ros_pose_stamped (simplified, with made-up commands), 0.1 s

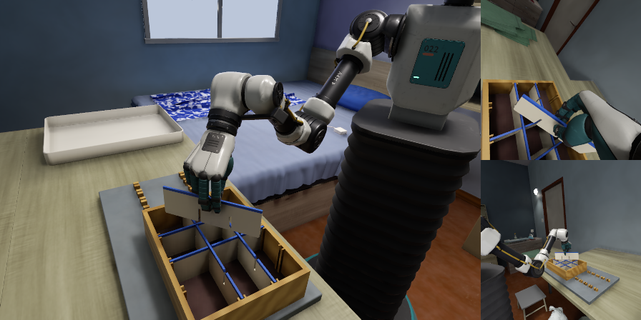R 607 -268 169, 7 0 -100, 96 28 7, 0, tips 15 39 124, 24 52 125, 6 52 125, -10 42 56, -22 42 51. Base. Camera 951 7 512, -74 -47 -48, -56 82 5
pose: {position: {x: 0.6071, y: -0.2677, z: 0.1693}, orientation: {x: 0.598, y: 0.801, z: 0.022, w: 0.027}}
gripper: {position: 0.0000}
thumb: {thumb_x: 0.0151, thumb_y: 0.0385, thumb_z: 0.1235}
index: {index_x: 0.0237, index_y: 0.0523, index_z: 0.1249}
middle: {middle_x: 0.0065, middle_y: 0.0522, middle_z: 0.1252}
ring: {ring_x: -0.0099, ring_y: 0.0421, ring_z: 0.0563}
little: {little_x: -0.0217, little_y: 0.0416, little_z: 0.0513}
base: {forward: 0.0000, left: 0.0000, turn_left: 0.000}

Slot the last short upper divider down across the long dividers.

pose: {position: {x: 0.6210, y: -0.2305, z: 0.1694}, orientation: {x: 0.450, y: 0.892, z: 0.026, w: 0.018}}
thumb: {thumb_x: 0.0169, thumb_y: 0.0532, thumb_z: 0.1182}
index: {index_x: 0.0214, index_y: 0.0449, index_z: 0.1220}
middle: {middle_x: 0.0052, middle_y: 0.0436, middle_z: 0.1204}
ring: {ring_x: -0.0105, ring_y: 0.0416, ring_z: 0.0569}
little: {little_x: -0.0212, little_y: 0.0417, little_z: 0.0511}
base: {forward: 0.0000, left: 0.0001, turn_left: 0.000}
